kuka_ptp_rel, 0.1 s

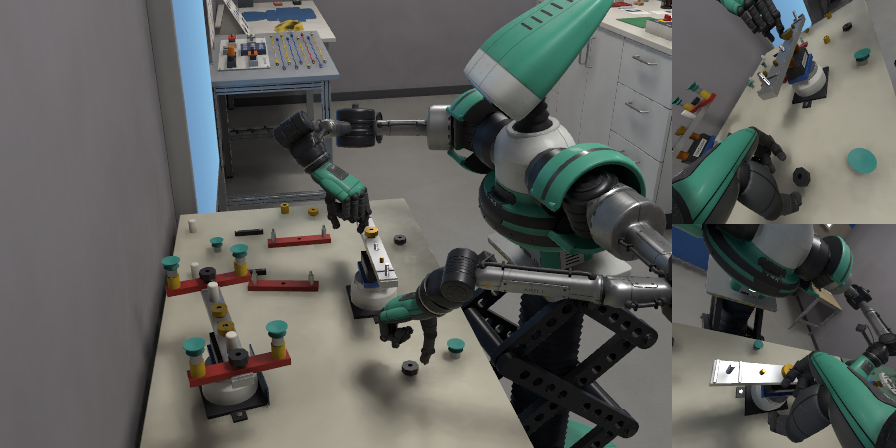R joints 96 31 -70 89 123 -100 -74, 437 -44 152, -1 0 -100, -76 65 0, 23, tips 15 20 124, 14 73 125, 6 43 74, -10 41 67, -22 39 60. L joints 74 91 -65 124 109 -56 -33, 419 263 57, -1 -1 -100, -50 87 0, 31, tips 15 -15 125, 15 -78 126, 6 -43 74, -10 -40 66, -21 -39 60. Torso joints 198. Base. Camera 787 1195 786, -23 -87 -44, -96 27 -3

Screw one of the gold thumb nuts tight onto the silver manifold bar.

R: PTP_REL {A1 -0.21, A2 -1.11, A3 -0.02, A4 0.50, A5 -0.31, A6 0.78, A7 1.30}
R: GRIP(20.8)
R: SET_index({index_x 0.5, index_y 1.2, index_z 0.2})
L: PTP_REL {A1 -0.09, A2 -0.31, A3 -0.10, A4 -0.60, A5 0.14, A6 -0.08, A7 -0.37}
L: GRIP(30.6)
SET_base({forward -0.4, left -0.8, turn_left -0.05})
